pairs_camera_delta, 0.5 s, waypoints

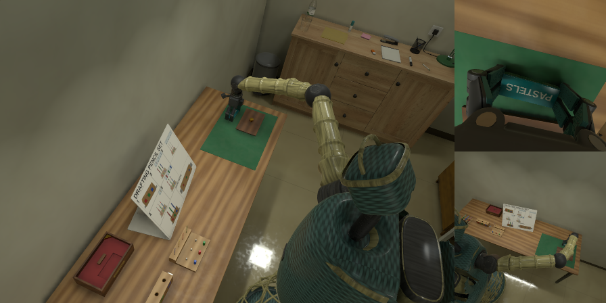R 32 -226 1961, -13 66 74, 41 -65 64, 95. Base. Camera 1315, 13 -66 -74

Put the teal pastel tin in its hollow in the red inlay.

position x=-5 y=+2 z=-33 rotation rx=+0.0 ry=+0.0 rz=+0.0 grip=-9 | base forward=+0 left=+0 turn_left=+0.0
